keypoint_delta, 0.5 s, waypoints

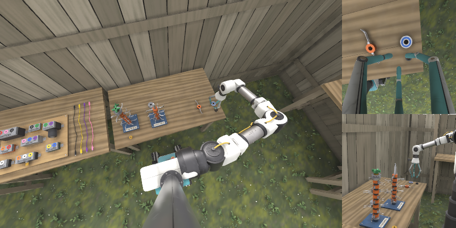R 388 1072 506, -2 100 0, 90 1 -43, 44, tips 0 -29 200, 24 14 200, -24 14 199. Base. Camera 1167, -1 93 36, 100 1 0

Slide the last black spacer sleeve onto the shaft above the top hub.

R543541479499500502507499497t500500500i500500500m500500500 B500500500
